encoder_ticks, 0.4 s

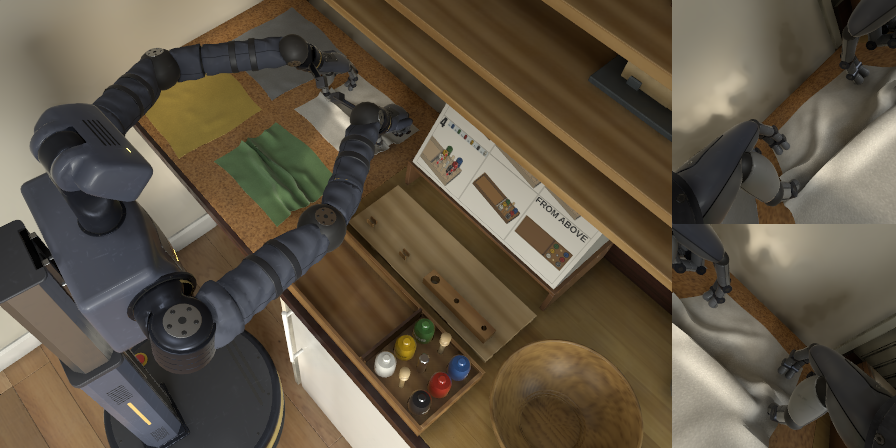R joints 80 -9 -86 33 -122 49 -145, 734 91 17, 6 2 -100, 95 29 7, 44, tips 15 17 124, 24 76 125, 6 76 126, -10 40 66, -21 39 59. L joints 67 41 -66 72 53 -55 29, 715 283 17, 7 0 -100, -100 6 -7, 45, tips 15 -16 124, 24 -76 125, 7 -76 125, -10 -40 66, -21 -39 59. Torso joints 700. Base. Camera 67 -691 1332, 27 42 -87, 84 -55 0
2957,1943,1071,2427,661,2606,395,44,15,17,124,24,76,125,6,76,126,-10,40,66,-21,39,59,2814,2514,1294,2864,2647,1417,2380,45,15,-16,124,24,-76,125,7,-76,125,-10,-40,66,-21,-39,59,700,0,0,2048

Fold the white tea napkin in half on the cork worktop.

2957,1899,1087,2330,687,2581,332,44,15,18,124,24,76,125,6,76,126,-10,40,66,-21,39,59,2819,2497,1294,2827,2655,1428,2359,44,15,-17,124,23,-76,125,7,-76,125,-10,-40,66,-21,-39,60,700,0,0,2048
